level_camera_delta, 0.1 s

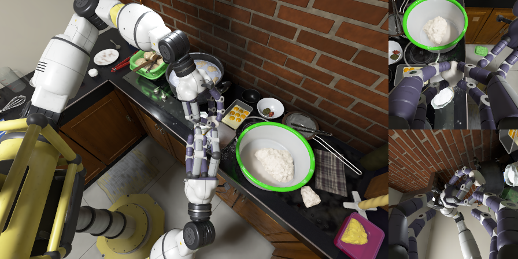R -16 615 346, 5 -31 95, -26 91 31, 112, tips 29 -69 234, 29 69 235, -29 69 235, -29 -68 235. L 26 678 470, 37 86 -36, -68 -1 -74, 19, tips 30 22 234, 29 -22 234, -29 -24 234, -29 23 234. Camera 892, -6 85 53, 100 7 0

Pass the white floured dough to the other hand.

R500500501500500500499t500500500i500500500m500500500r500500500 L482473492486505488485t500499500i500502499m500503499r500497499
